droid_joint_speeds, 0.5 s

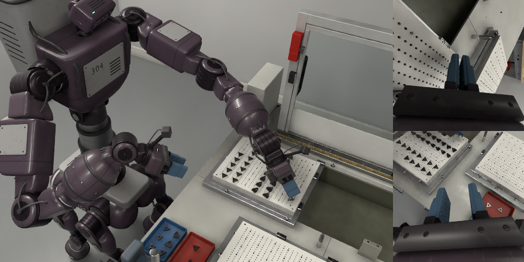R joints 30 43 -13 126 -135 66 1, 590 -182 191, 73 49 -48, 64 -74 22, 34. L joints 82 15 -70 34 -121 36 86, 882 13 70, 70 -22 -68, 39 -68 62, 4. Torso joints 260. Camera 1041 -828 1022, -39 64 -66, 85 53 0

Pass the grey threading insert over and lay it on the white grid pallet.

[0.00, 0.00, 0.00, 0.00, 0.00, 0.00, 0.00, 0.64, -0.02, -0.03, 0.00, -0.06, 0.01, -0.04, -0.04, 1.00, 0.000]
